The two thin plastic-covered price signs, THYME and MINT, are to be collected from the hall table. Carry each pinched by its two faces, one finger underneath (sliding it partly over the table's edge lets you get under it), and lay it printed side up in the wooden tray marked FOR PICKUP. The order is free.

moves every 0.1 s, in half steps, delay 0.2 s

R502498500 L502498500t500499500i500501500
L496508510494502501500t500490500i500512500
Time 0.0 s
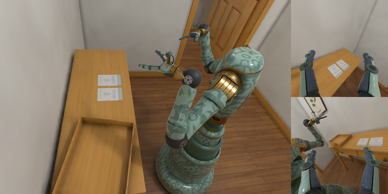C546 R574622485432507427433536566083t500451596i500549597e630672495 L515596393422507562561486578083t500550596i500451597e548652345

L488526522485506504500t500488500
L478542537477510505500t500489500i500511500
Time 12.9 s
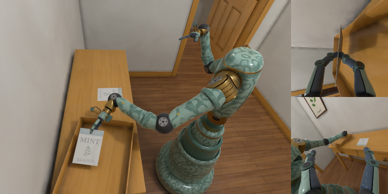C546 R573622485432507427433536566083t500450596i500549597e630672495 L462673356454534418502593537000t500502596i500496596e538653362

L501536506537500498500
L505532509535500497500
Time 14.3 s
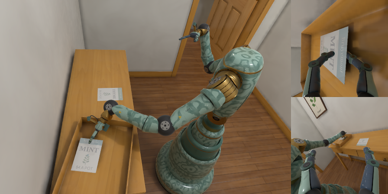C546 R573622484432507427433536566083t500450596i500549597e630672495 L461686357455564438504571570020t500515596i500485597e540655361

hold
hold
L504498501
L506498501
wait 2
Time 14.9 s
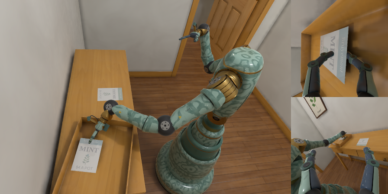C546 R573622484432507427433536566083t500450596i500549597e630672495 L461686357455564438504571571020t500515596i500485597e540655361

hold
L508496513502500500500e498496500
L514490525t500503500i500497500
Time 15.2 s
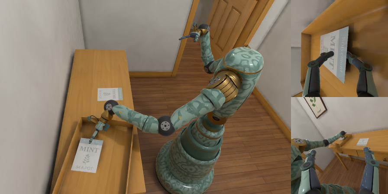C546 R573622484432507427433536566083t500450596i500549597e630672495 L461686357455564438504571571020t500515596i500485597e540655361

L515472521504500501500
L510454516504500499500
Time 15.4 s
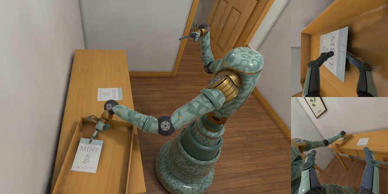C546 R573622484432507427433536566083t500450596i500549597e630672495 L462686359455565439504570571020t500515596i500485597e540655361

L507434517504506499500
L506424525505512497500
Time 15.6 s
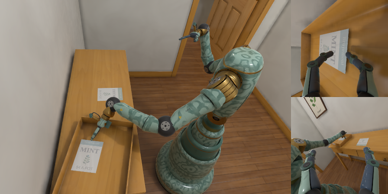C546 R573622485432507427433536566083t500450596i500549597e630672495 L463683361455566440504569572024t500518596i500483597e540654360

L508448538501522494500
L508480550497530493500
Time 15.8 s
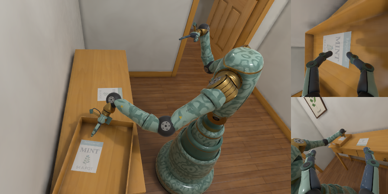C546 R573622484432507427433536566083t500450596i500549597e630672495 L464675363454567442507568573025t500518596i500482597e539652358

L510498554495534493500
L509502556495536491500
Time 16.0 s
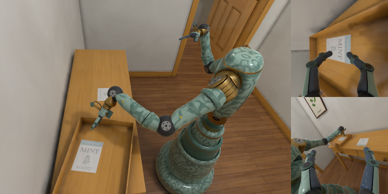C546 R573622484432507427433536566083t500450596i500549597e630672495 L464671368450568446516568572025t500518596i500482597e539652358

L508500556495536491500
L508500556495534493500
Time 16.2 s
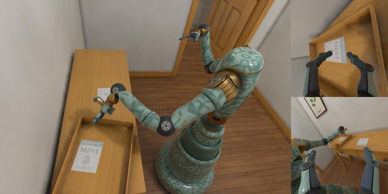C546 R573622485432507427433536566083t500450596i500549597e630672495 L465671375445569453530569566025t500518596i500482597e539652359

L508500556495534493500
L508500556495534493500
